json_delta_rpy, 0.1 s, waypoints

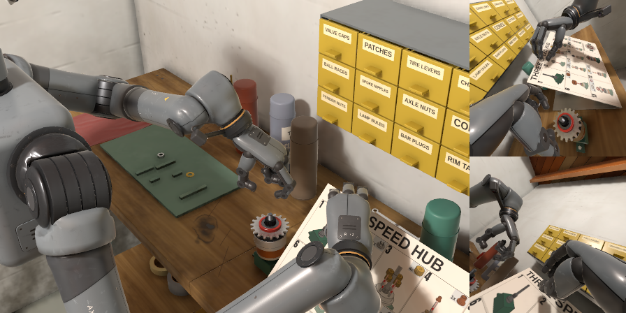R 472 -360 1130, 62 55 -56, 40 39 83, 12, tips 17 32 124, 25 61 124, 6 61 124, -14 61 121. L 454 -180 1080, 1 0 -100, -55 83 -1, 23, tips 17 -19 108, 26 -73 109, 6 -44 75, -13 -40 66. Base. Camera -139 -918 1780, 48 69 -54, 80 -60 -5

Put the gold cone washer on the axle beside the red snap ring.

{"right": {"position": {"x": 0.2, "y": 1.2, "z": 0.2}, "rotation": {"roll": -0.1, "pitch": 0.0, "yaw": 0.0}, "thumb": {"thumb_x": 0.4, "thumb_y": -0.5, "thumb_z": -0.3}, "index": {"index_x": -0.1, "index_y": 0.2, "index_z": 0.1}, "middle": {"middle_x": 0.0, "middle_y": -0.7, "middle_z": 0.3}, "ring": {"ring_x": -0.5, "ring_y": 0.1, "ring_z": 0.0}}, "left": {"position": {"x": 16.3, "y": 87.9, "z": 0.0}, "rotation": {"roll": -0.1, "pitch": -0.2, "yaw": -5.1}, "grip": 0.19, "thumb": {"thumb_x": 0.0, "thumb_y": -3.0, "thumb_z": 0.0}, "index": {"index_x": -1.0, "index_y": 5.0, "index_z": 0.0}, "middle": {"middle_x": 0.0, "middle_y": -0.1, "middle_z": -0.7}, "ring": {"ring_x": -0.1, "ring_y": -0.4, "ring_z": 0.4}}, "base": {"forward": 0.0, "left": 0.1, "turn_left": 0.1}}
